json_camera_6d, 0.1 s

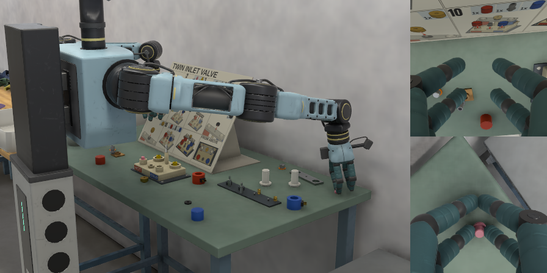R 391 140 1576, 17 95 26, 1 27 -96, 0, tips 19 -7 131, 19 6 131, -19 13 131, -19 -11 131. L -181 -74 1933, 0 96 27, 51 23 -83, 26, tips 19 21 131, 19 -21 131, -19 -21 131, -19 21 131. Base. Camera 1354, -1 -96 -27
{"right": {"position": [0.391, 0.140, 1.576], "rotation": [0.985, -0.170, -0.036, 0.011, 0.267, -0.964], "gripper": 0.000, "thumb": [0.019, -0.007, 0.131], "index": [0.019, 0.006, 0.131], "middle": [-0.019, 0.013, 0.131], "ring": [-0.019, -0.011, 0.131]}, "left": {"position": [-0.181, -0.074, 1.933], "rotation": [0.861, -0.140, 0.489, 0.508, 0.229, -0.830], "gripper": 0.026, "thumb": [0.019, 0.021, 0.131], "index": [0.019, -0.021, 0.131], "middle": [-0.019, -0.021, 0.131], "ring": [-0.019, 0.021, 0.131]}, "base": [0.000, 0.000, 0.000]}

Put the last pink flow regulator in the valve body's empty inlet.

{"right": {"position": [0.391, 0.137, 1.575], "rotation": [0.985, -0.171, -0.036, 0.011, 0.267, -0.964], "gripper": 0.000, "thumb": [0.019, -0.006, 0.129], "index": [0.019, 0.003, 0.128], "middle": [-0.019, 0.007, 0.129], "ring": [-0.019, -0.006, 0.129]}, "left": {"position": [-0.181, -0.074, 1.933], "rotation": [0.861, -0.139, 0.489, 0.509, 0.229, -0.830], "gripper": 0.026, "thumb": [0.019, 0.021, 0.131], "index": [0.019, -0.021, 0.131], "middle": [-0.019, -0.021, 0.131], "ring": [-0.019, 0.021, 0.131]}, "base": [0.000, 0.000, 0.000]}
